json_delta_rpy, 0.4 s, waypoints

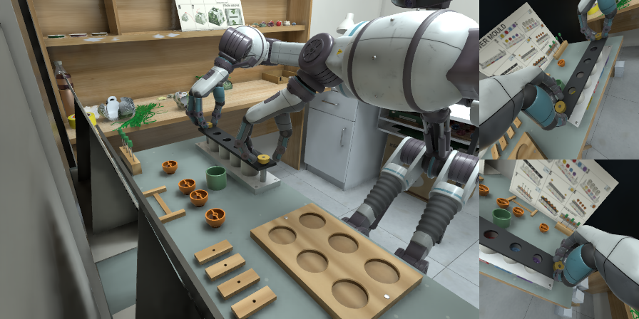R 544 -438 91, 2 0 -100, 99 -13 2, 18, tips 19 38 153, 34 75 154, 8 78 154. L 572 -143 94, 0 -1 -100, -72 69 -1, 37, tips 21 -30 153, 34 -87 154, 9 -87 154. Camera 1020 336 408, -55 -71 -45, -79 62 -2

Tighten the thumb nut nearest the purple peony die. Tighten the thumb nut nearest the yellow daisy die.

{"right": {"position": {"x": 1.3, "y": -2.8, "z": 1.5}, "rotation": {"roll": 0.0, "pitch": 0.1, "yaw": -0.7}, "grip": 0.02, "thumb": {"thumb_x": 16.0, "thumb_y": 30.0, "thumb_z": -11.0}, "index": {"index_x": -3.0, "index_y": -13.0, "index_z": -5.0}, "middle": {"middle_x": -0.5, "middle_y": -13.4, "middle_z": -5.6}}, "left": {"position": {"x": 0.0, "y": 0.1, "z": -2.0}, "rotation": {"roll": 0.8, "pitch": -0.1, "yaw": 46.1}, "thumb": {"thumb_x": 0.0, "thumb_y": -0.4, "thumb_z": 0.0}, "index": {"index_x": 0.6, "index_y": -0.9, "index_z": 0.0}, "middle": {"middle_x": 0.1, "middle_y": 0.2, "middle_z": 0.0}}}
